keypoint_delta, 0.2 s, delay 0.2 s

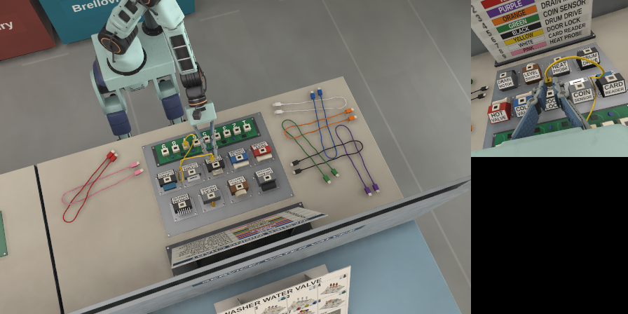R -42 1420 577, 23 65 -72, -95 0 -31, 15. Base. Camera 1550, 3 93 37, 100 -3 0

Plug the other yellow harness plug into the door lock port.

R502530502488499495516499504 B500500500
